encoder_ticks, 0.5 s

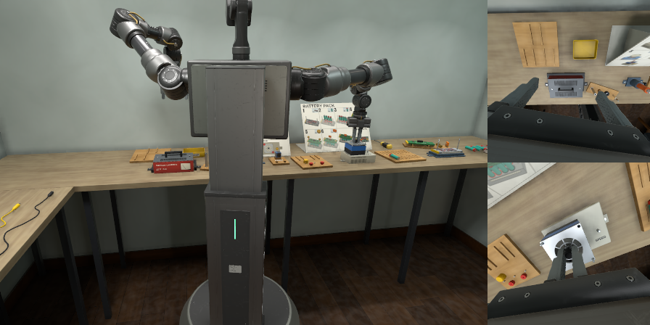R joints 103 57 -125 71 -68 14 -77, 523 -577 917, 1 1 -100, 2 -100 -1, 13. L joints -35 135 42 114 -71 31 149, 456 378 1139, 0 0 -100, 0 -100 0, 110. Torso joints 759. Base. Camera -1122 -106 1356, 94 8 -34, 8 -100 0
3214,2700,624,2857,1272,2212,1174,13,1650,3589,2522,3350,1243,2399,3741,110,759,0,0,2048

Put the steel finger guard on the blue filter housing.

3206,2699,625,2855,1279,2210,1175,27,1650,3589,2521,3350,1243,2399,3741,110,759,0,0,2048
